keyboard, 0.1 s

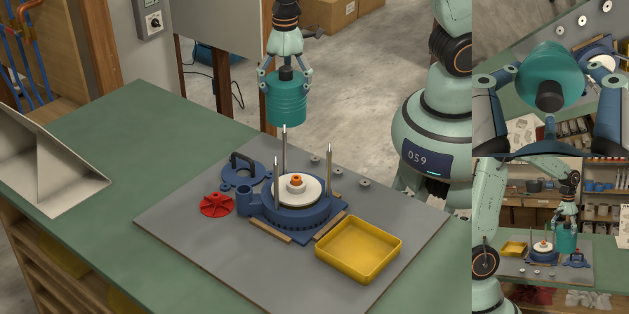R 83 684 1255, 0 100 -1, -16 -1 -99, 95, tips 0 -57 147, 48 27 146, -47 26 147. Camera 1802, -4 58 81, 100 6 0

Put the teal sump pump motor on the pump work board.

> f24 w2 x15
